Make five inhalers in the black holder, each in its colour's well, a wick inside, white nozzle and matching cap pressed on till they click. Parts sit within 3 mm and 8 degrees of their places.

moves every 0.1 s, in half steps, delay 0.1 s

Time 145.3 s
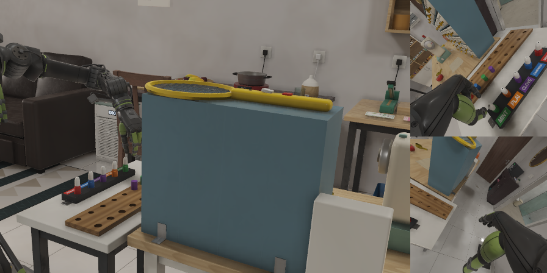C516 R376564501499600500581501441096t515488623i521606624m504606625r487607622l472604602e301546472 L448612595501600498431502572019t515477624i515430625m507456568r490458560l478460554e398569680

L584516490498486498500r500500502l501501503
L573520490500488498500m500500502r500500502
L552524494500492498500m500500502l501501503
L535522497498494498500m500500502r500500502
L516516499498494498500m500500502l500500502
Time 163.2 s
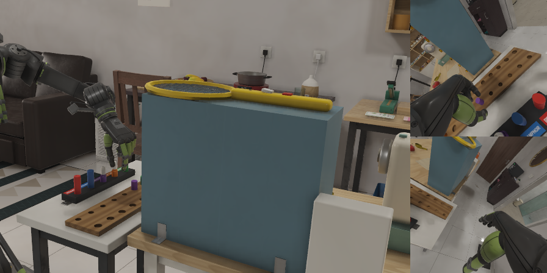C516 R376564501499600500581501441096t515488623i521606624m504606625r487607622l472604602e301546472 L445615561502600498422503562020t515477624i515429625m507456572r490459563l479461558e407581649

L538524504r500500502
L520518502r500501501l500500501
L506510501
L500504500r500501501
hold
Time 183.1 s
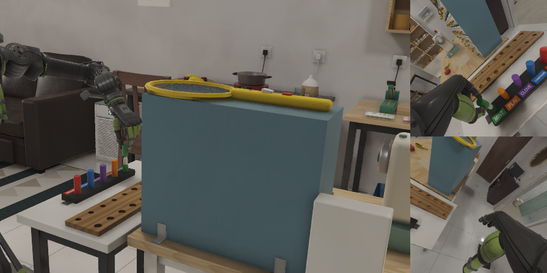C516 R376564501499600500581501441096t515488623i521606624m504606625r487607622l472604602e301546472 L440609596503600497422504563007t515469624i516439625m507456564r490458557l479459552e396564685

hold
hold
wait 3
L498502500t502486496i502512496m500500501r500499500
L498510498t503477492i504521491
L498522500t504472489i505526488m500499500
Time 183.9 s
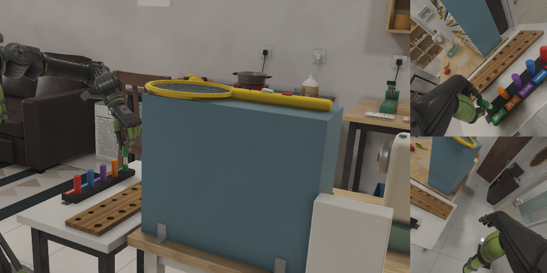C516 R376564501499600500581501441096t515488623i521606624m504606625r487607622l472604602e301546472 L440610596503600498422504563006t516468624i517439625m507456565r490458558l479459552e396565685

L496528499m500499499r500499499l500500499
L496526499t504472488i503527487m500499498l500499499
L498520500
L498514500r500500499
L498510500
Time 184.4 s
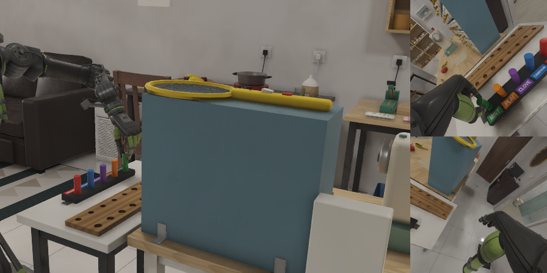C516 R376564501499600500581501441096t515488623i521606624m504606625r487607622l472604602e301546472 L440617596503600498422504563005t516468624i516440625m507455563r490457557l478458551e395567684

L498508500
L498508500
L498510500
L498512502
L496512501
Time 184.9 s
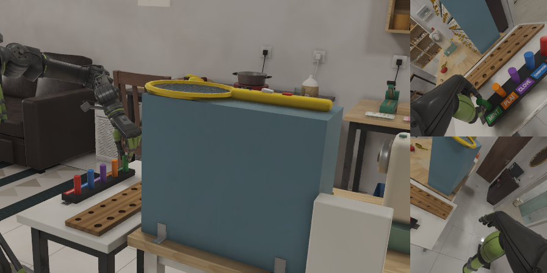C516 R376564501499600500581501441096t515488623i521606624m504606625r487607622l472604602e301546472 L440618595503600497422504563005t516467624i516440625m507455563r490457556l478458551e395567684

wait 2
L498510502
L498508502t502479493i504521492
L498502502t500493498i501507498
L498496502t500501500i500499500
Lt500503500i499497500
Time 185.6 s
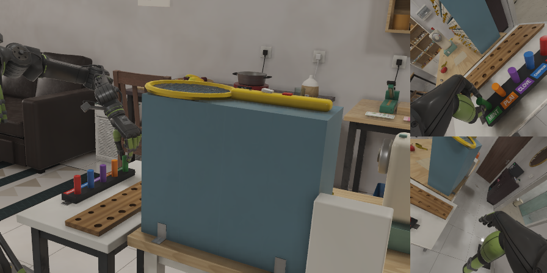C516 R376564501499600500581501441096t515488623i521606624m504606625r487607622l472604602e301546472 L440618596503600497422504563006t516468624i516439625m507455563r490457556l478458551e395567684

L498494502t501500500i499500500
L496476501t500502500i499499500
L496454501t500509500i500491500m500500502r500501502l500501501
L496438501t499513500i500487500m500499504r500501504l500500503
L493430505t500509500i500490500m500501504l500501504
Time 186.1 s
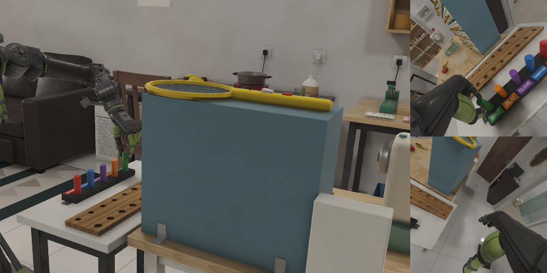C516 R376564501499600500581501441096t515488623i521606624m504606625r487607622l472604602e301546472 L440612596503600498422504563016t516474624i515433625m507455564r490458557l478459552e396565685

L490424510t500504500i500496500m500502508r500501506l500501503
L485420515m500502507r500501505l501502505
L482426519r500501505l501502503
L482438519m500500503r500500502l501501503
L485456515r500500502l500500502
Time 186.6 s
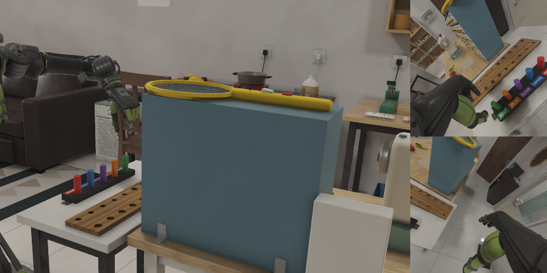C516 R376564501499600500581501441096t515488623i521606624m504606625r487607622l472604602e301546472 L437592599503600497422504563025t515481624i515426625m507457573r490460565l479461558e394557688

L489470512
L493486505l500500501
L496494501
hold
hold
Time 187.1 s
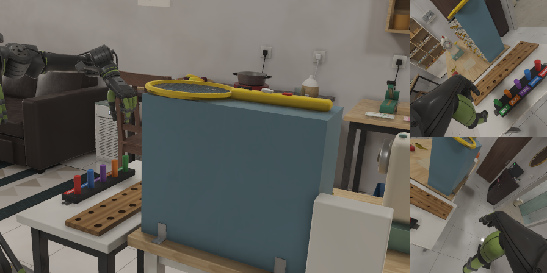C516 R376564501499600500581501441096t515488623i521606624m504606625r487607622l472604602e301546472 L435587602503600497422504563025t515481624i515426625m507457574r490459566l479461560e393555690

hold
hold
hold
hold
hold
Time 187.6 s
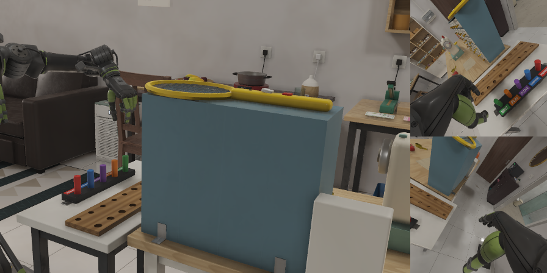C516 R376564501499600500581501441096t515488623i521606624m504606625r487607622l472604602e301546472 L435587602503600497422504563025t515481624i515426625m507457574r490459566l479461560e393555690

hold
hold
hold
hold
hold
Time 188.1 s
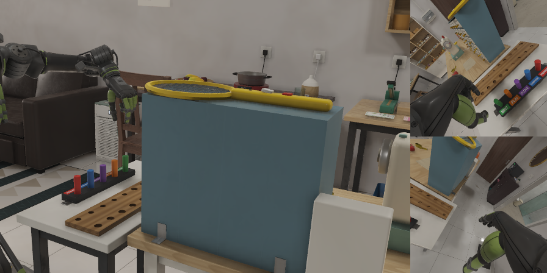C516 R376564501499600500581501441096t515488623i521606624m504606625r487607622l472604602e301546472 L435587602503600497422504563025t515481624i515426625m507457574r490459566l479461560e393555690

done
